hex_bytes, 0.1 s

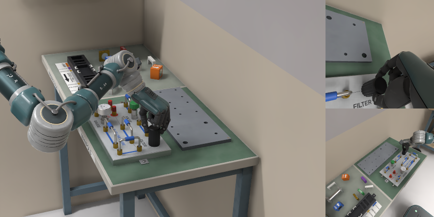R -3 782 1401, -1 100 -1, 97 1 -25, 16, tips 9 24 124, 18 65 125, 6 45 62, -10 43 56, -22 41 51. Base. Camera 840, 1 45 89, 100 -2 0

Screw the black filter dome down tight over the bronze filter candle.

7F9803802800800800FB78117FF8037F88128118008008008008008008008008007FE7FF804
